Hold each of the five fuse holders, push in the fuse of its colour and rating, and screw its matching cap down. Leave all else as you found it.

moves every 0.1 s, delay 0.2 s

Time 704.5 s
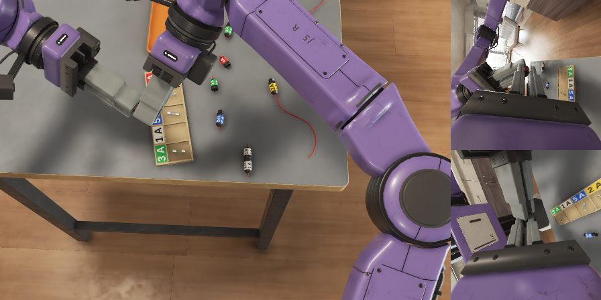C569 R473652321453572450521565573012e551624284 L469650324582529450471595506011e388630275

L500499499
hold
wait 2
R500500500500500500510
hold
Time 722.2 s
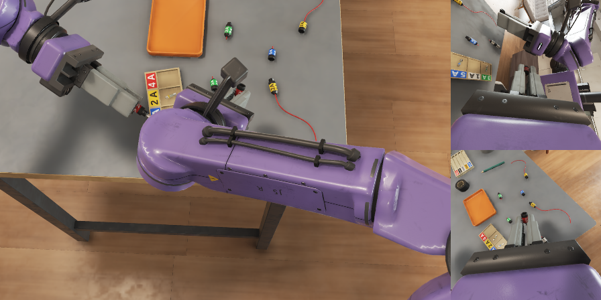C569 R505662333536564568590494458012e559601267 L470650323581530450489423437011e393622274

R475488466495472436500
R468487469495476436500
R458487477495483444500
R451488486496488456500
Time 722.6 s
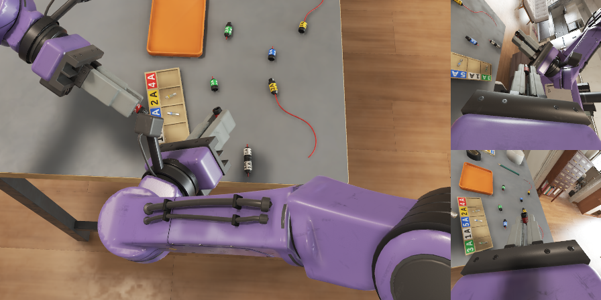C569 R498658322544538582574434491012e541586261 L470650323581530450489423437011e393622274

R454490495498494473500
R463493501
R477496503
hold
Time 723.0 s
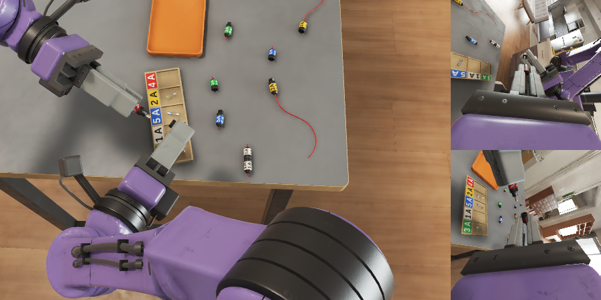C569 R486655318546520586538408501012e513580256 L469650323581530450489423437011e393622274

hold
hold
hold
hold
hold
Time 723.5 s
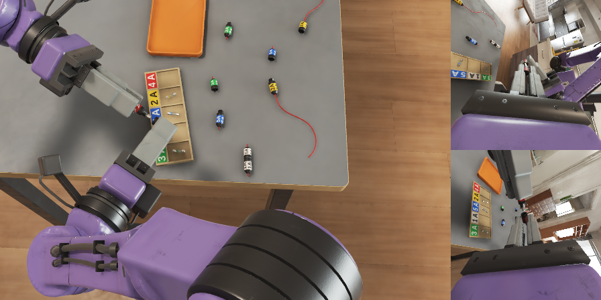C569 R480654318546518587535406501012e509581255 L469650323581530450489423437011e393622274

hold
R499499500499501499500
R497498501
R495498503
R494498504
R494498504
R495498503
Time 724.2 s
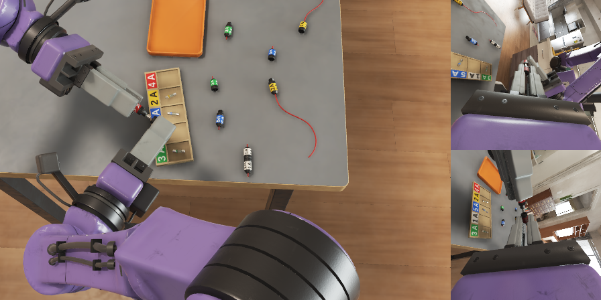C569 R479654319547519586534406502012e508581255 L469650323581530450489423437011e393622274

R495498502
R496498502
R496499502
R497499502
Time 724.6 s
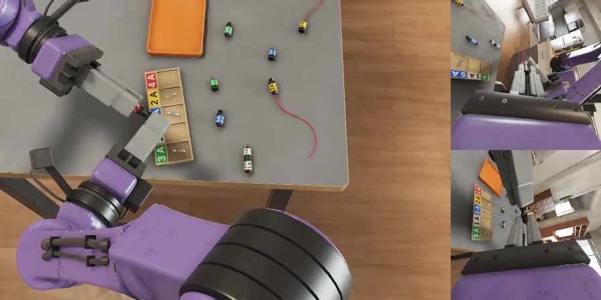C569 R478653320547519586534406502012e507582256 L469650323581530450489423437011e393622274

hold
R498499501
hold
hold
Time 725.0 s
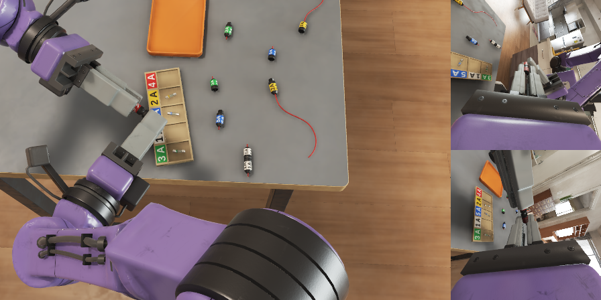C569 R477653320547519586534406502012e507582256 L469650323581530450489423437011e393622274

R499500501491497505500 L501500499519507488500
R499501501483494510500 L501500499539514476500
R499501501476491515500 L502500500556520466500
R500501500473490517500 L503500499563523462500
R499501500472490518500 L503500500565524461500
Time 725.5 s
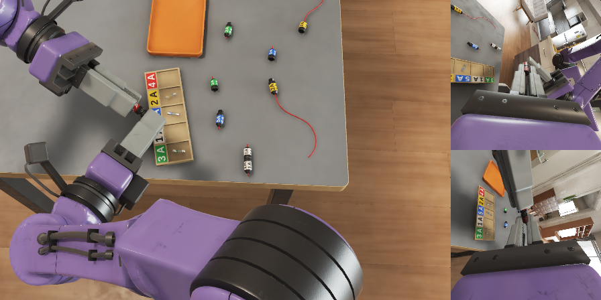C569 R476653320545526586537408509012e512582257 L469650324582529450479435427011e392623274

R498500500471489518500 L502500500565524460500
R498500500472489518500 L501499500565524460500
R498500500472489518500 L502499500565524460500
R499500499472490518500 L502499499565523460500e494512503
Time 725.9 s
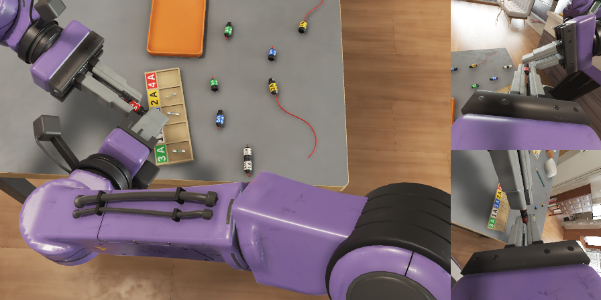C569 R476653320531554578549420535012e534584261 L469650324582530450449498414011e391625274

R499500499472490517500 L502499499565523460500
R498500499472490517500 L501499499565524460500
R498500499472489518500 L501499500565524460500
R498500499472489518500 L501499499565524460500
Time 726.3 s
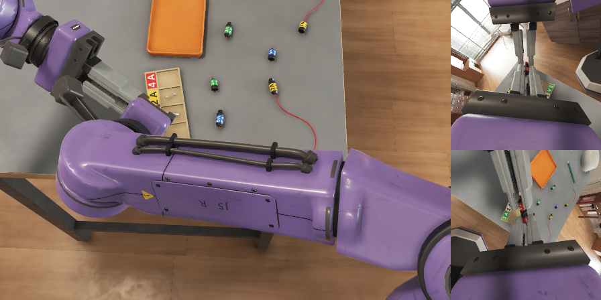C569 R476653320508582557557450565012e551593265 L470650324582529451450578462011e389628275

R499500499472489518500 L502499499565524460500
R499500499472490517500 L501499499565524460500
R498500499472490517500 L500499499565524460500
R498500499472490517500 L500499499565524460500
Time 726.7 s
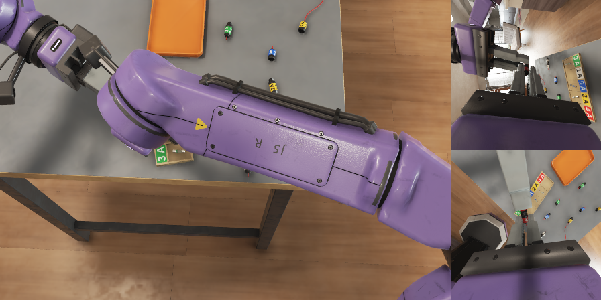C569 R476653320486595529556484582012e559602268 L470650324582529451489593535011e388632275

R498500499472490518500 L500499499564523461500
R499500499472490518500 L501500499564523461500
R499499499472490517500 L500500499564523460500e498517500
R499499498472490517500 L500500499565524460500
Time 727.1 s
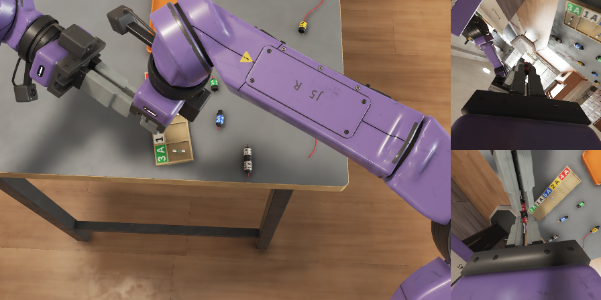C569 R476653320466594496546520587012e561610272 L470650324582529450536542583011e388635276

R499499499473490517500 L500500499565524460500
R498499499473491517500 L500501499565524460500
R499499499472491517500 L500501499564523460500
R499499499472491517500 L500501499564523460500
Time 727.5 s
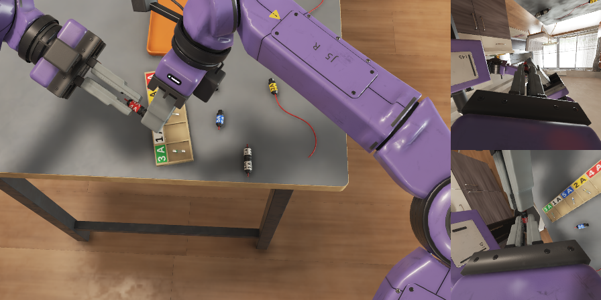C569 R475653319452580465529553580012e559617277 L470650323581530450558462572011e387640276

R499499499472491517500 L500501499564523460500e503520501
R499499499472491517500 L500501499564524460500
R499499499472491517500 L500501500563524460500
R500499499474491516500 L500501500559522462500
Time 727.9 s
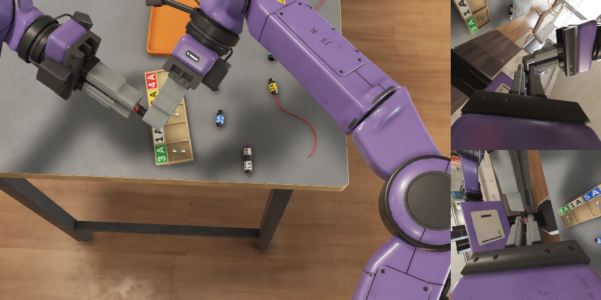C569 R475653319444555438510578561012e553624283 L470650323581530450540409510011e388644276

R500499499476491515500 L500501500555520465500
R500499500480493512500 L500501500545516472500e507516499
L499500500529510482500
L500500500514505491500
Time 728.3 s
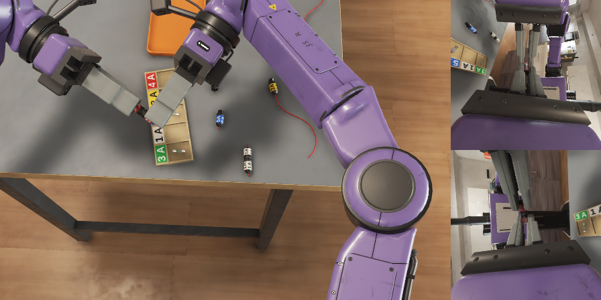C569 R475653319444528422491592539012e544633288 L470650323581530450501413450011e390650276

hold
hold
hold
L500500500501500500510
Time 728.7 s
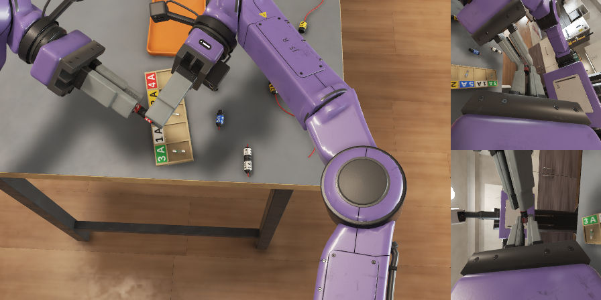C569 R475653319446512416482595525012e541637289 L470650323582529450478436426011e391653276

L500500500501500500508
hold
hold
L500500500498499502500
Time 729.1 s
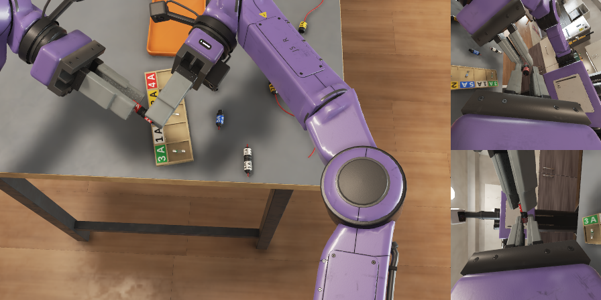C569 R475652319446512417482595525012e541637289 L470650323582530450478437426019e391653276

L500500500483494511500
L500499499465488522500
L499499499450482531500e495490501
L499499499442479535500
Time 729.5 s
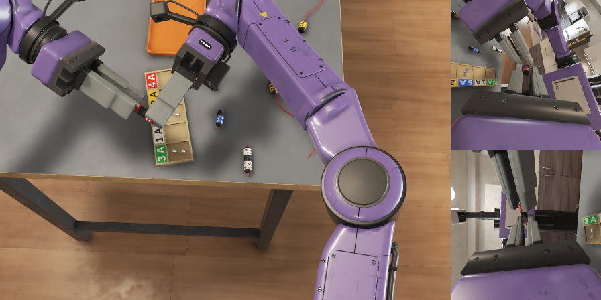C569 R475652319446512417482595525012e541637289 L470650323581530450483430430019e391652276

L500499500440478537500
L500499500439478537500
L500499500439478538500
L500499500439478538500
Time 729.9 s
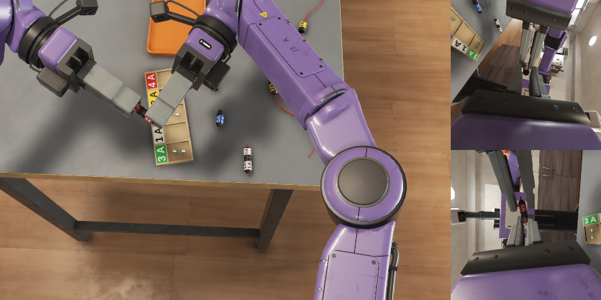C569 R475652319446512417482595525012e541637289 L470650323581530450525404485019e389649276

L500499500439478538500
L500499501439478538500
L500500501439478538500e499488499
L500500501439478538500
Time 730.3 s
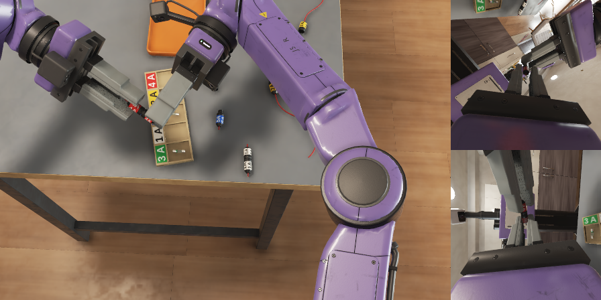C569 R475652319446512417482595525012e541637289 L470650323581529450556435552019e388643276

L500500501439478538500
L500499501439478538500
L500500500439478538500
L500500500439478538500
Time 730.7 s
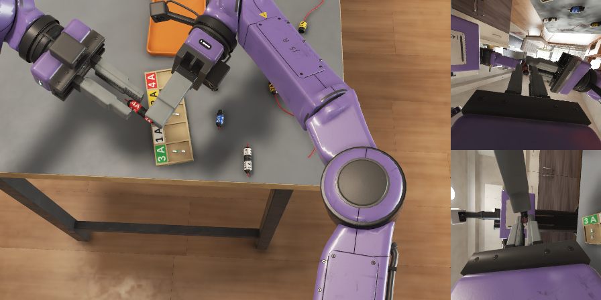C569 R475652319446512417482595525012e541637289 L470650323581529450553498585019e388639276

L500500500439478537500
L500501500442479536500
L500500500456484527500
L500500500474491516481
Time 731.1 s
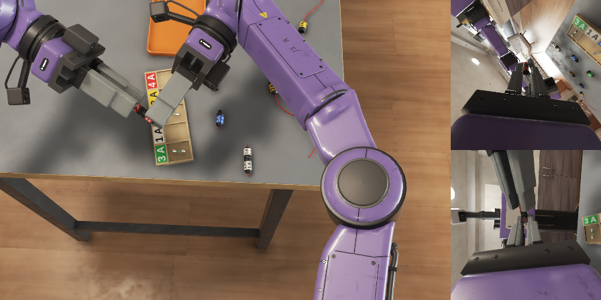C569 R475652319446512417482595525012e541637289 L470650324582529450513575565019e388635276

L500500500489496507500
hold
hold
hold
